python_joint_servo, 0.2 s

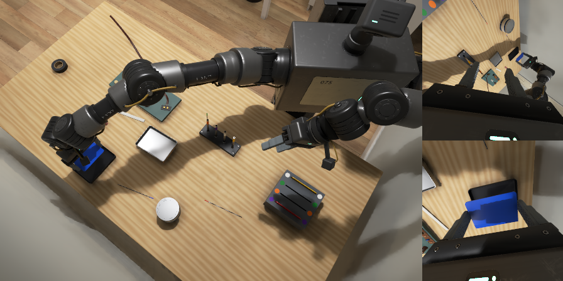R joints -47 120 -16 44 -46 59 22, 347 -841 104, 0 0 -100, 85 -53 0, 99. L joints 127 -6 -83 100 -48 14 -132, 358 -228 329, 7 -64 -76, 19 -74 64, 55. Torso joints 641. Base. Camera 649 -379 1068, -38 -3 -93, -7 100 0
right.servo_j([-0.825, 2.092, -0.277, 0.761, -0.799, 1.037, 0.379])
right.gripper.move(0.099)
left.servo_j([2.223, -0.097, -1.457, 1.742, -0.838, 0.241, -2.295])
left.gripper.move(0.055)
torso.move(0.641)
base.move(0.000, 0.000, 0.000)

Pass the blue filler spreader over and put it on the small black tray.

right.servo_j([-0.894, 2.068, -0.233, 0.743, -0.752, 1.024, 0.408])
right.gripper.move(0.095)
left.servo_j([2.223, -0.098, -1.457, 1.740, -0.838, 0.242, -2.296])
